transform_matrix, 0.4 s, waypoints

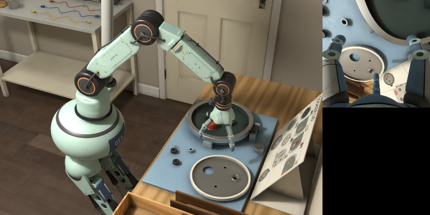R 528 35 954, -1 1 -100, 94 33 -1, 142, tips 0 -82 146, 71 41 147, -70 41 147. Base. Camera 844 -1206 2045, -34 73 -60, 92 40 -3
matrix: -0.330 0.944 -0.009 0.528 0.944 0.330 0.007 0.035 0.009 -0.006 -1.000 0.954; gripper: 0.142; thumb: 0.000 -0.082 0.146; index: 0.071 0.041 0.147; middle: -0.070 0.041 0.147
base: 0.000 0.000 0.000

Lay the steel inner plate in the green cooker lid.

matrix: -0.528 0.849 -0.003 0.561 0.849 0.528 -0.003 -0.071 -0.001 -0.004 -1.000 0.949; thumb: 0.000 -0.082 0.147; middle: -0.071 0.041 0.147
